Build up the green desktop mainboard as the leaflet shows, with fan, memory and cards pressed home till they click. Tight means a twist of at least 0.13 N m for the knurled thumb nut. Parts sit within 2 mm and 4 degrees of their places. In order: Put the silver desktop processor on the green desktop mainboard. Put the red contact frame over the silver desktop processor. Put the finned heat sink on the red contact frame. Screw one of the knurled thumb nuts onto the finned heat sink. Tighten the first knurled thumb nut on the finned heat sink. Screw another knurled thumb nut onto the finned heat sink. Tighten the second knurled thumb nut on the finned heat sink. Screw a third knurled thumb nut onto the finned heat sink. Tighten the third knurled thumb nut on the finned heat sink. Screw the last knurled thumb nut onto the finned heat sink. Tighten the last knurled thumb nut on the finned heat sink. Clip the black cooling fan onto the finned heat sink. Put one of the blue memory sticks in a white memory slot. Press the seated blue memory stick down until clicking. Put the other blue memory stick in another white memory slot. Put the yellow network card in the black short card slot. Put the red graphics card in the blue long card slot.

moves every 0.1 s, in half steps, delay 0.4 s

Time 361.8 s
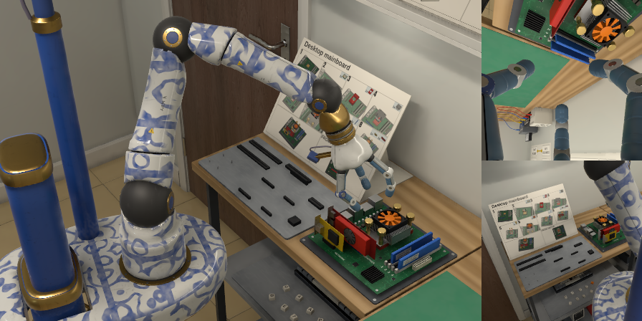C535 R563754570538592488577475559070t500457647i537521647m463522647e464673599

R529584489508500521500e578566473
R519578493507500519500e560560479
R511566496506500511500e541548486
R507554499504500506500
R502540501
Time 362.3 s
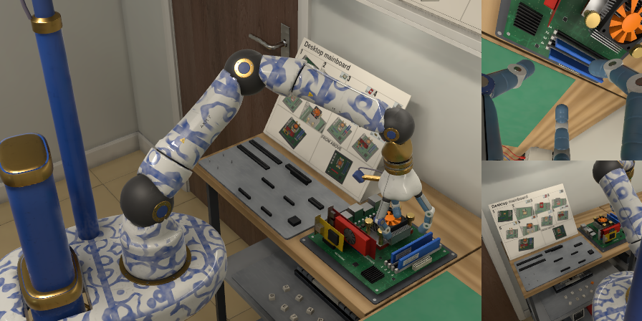C535 R579772564510599496582494557070t500457647i537521647m463522647e498691593

R500528500
R498516499
hold
hold
hold
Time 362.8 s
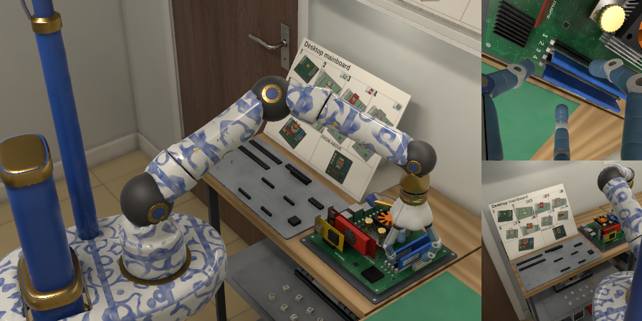C535 R582789563499600500583501556070t500457647i537521647m463522647e509703589

R496498500t500506500i495497500m505497500
R492498499t500512500i490494500m510494500
R489498500t500512500i490494500m510494500
R487498499t500508500i490494500m510494500
R489498500t500506500i496498500m505497500
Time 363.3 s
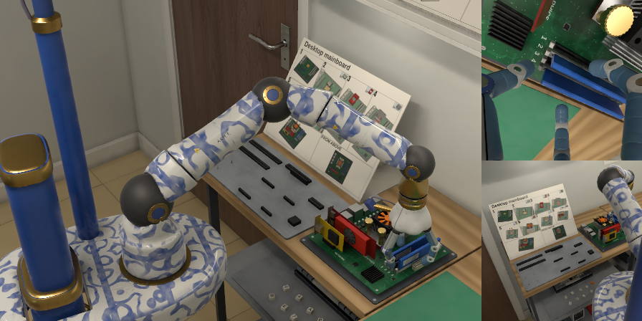C535 R582791563500600500583500556070t500457647i537521647m463521647e509704589

R491498500i496498500m504498500
R494498499t500508498i491495497m509495497
R496498500t500501500i498499500m501499500
hold
R498500499
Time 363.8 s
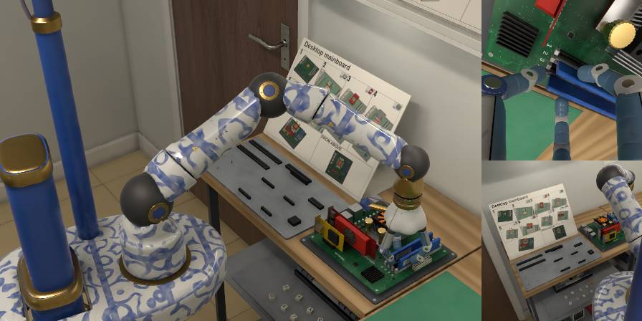C535 R579791562500600500583500556041t500472647i525514647m476514647e507702590

hold
hold
hold
hold
hold
R500488500t500495500i505503500m496503500
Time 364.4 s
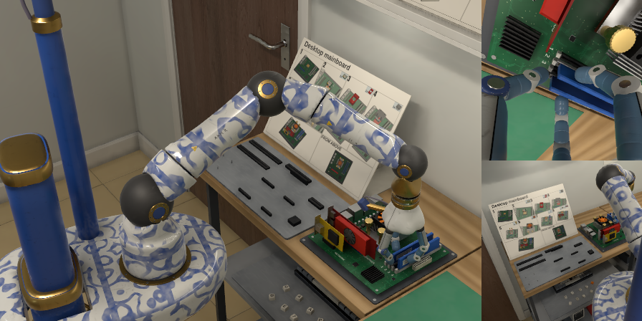C535 R578791562500600500583500556036t500474647i523513647m477513647e507701591

R500474500t500489500i509505500m491506500
R497460501497500497500t500489500i509505500m491505500
R496450500495500491500
R491444500490500483500i503502500
R487444501485500474500e435452537
R485446500483500470500e427456542
R486450502483500470500
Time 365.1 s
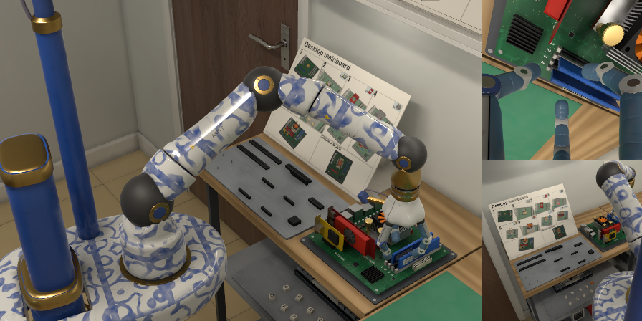C535 R578784562502600499583499556056t500463647i531518647m469518647e505698591

R487454501483500470500
R485456500483500468500
R482458501483500468500
R479458502483500470500
R476462500481500469500
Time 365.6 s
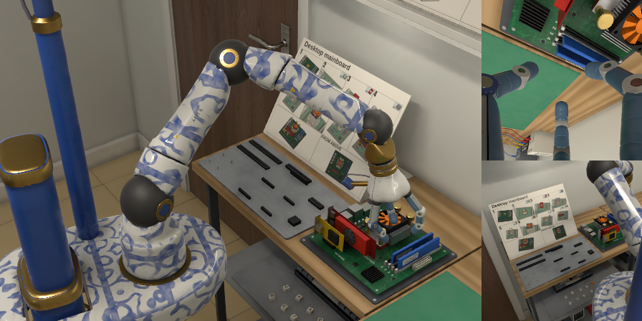C535 R575770562527595486580486558060t500462647i533519647m468519647e488686598

R470466499482502468500
R459478499483502470500
R454490499485500474500
R461498500489500480500
R470500499491502485500
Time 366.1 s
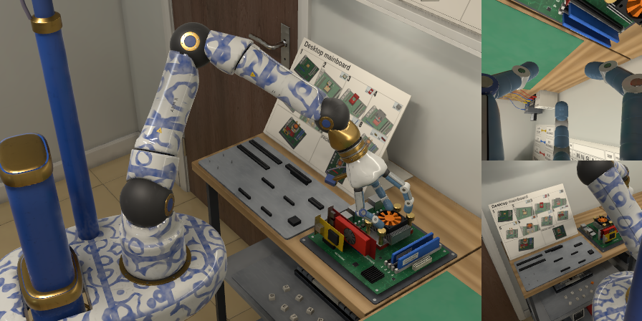C535 R571758562554580473574472561060t500462647i533519647m468519647e468678604

R483502499
hold
R501500498
hold
hold
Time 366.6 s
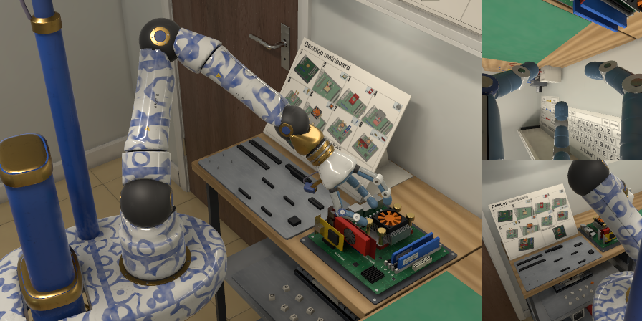C535 R561755562568565465567464564060t500462647i533519647m468519647e451677609

hold
hold
hold
hold
hold
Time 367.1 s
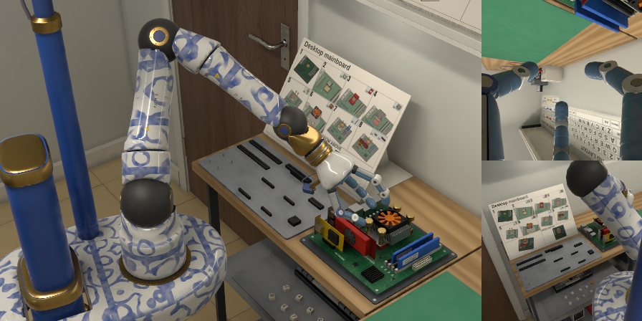C535 R561756562568564465568464564060t500462647i533519647m468519647e451678610

hold
hold
hold
hold
hold
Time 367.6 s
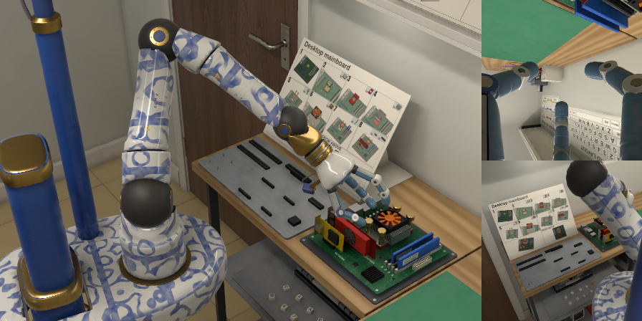C535 R561756562568564465568464564060t500462647i533519647m468519647e451678610

done
